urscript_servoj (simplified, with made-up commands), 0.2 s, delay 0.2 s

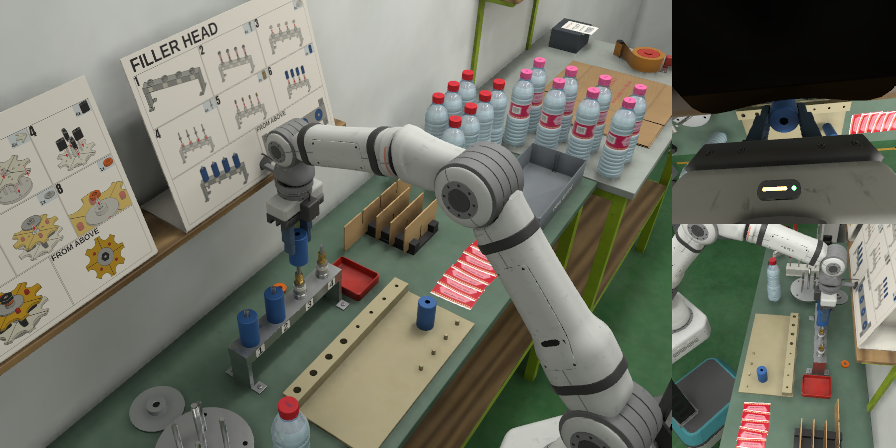R joints 57 36 73 0 72 -4, 400 -527 241, 0 0 -100, -80 -60 0, 37. Torso joints 523. Base. Camera 589 449 1084, -21 -75 -63, -96 27 -1
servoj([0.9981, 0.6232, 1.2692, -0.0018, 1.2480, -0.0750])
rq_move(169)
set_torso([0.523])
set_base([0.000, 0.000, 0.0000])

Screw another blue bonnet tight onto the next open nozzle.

servoj([0.9980, 0.6572, 1.3297, -0.0018, 1.1546, -0.0746])
rq_move(252)
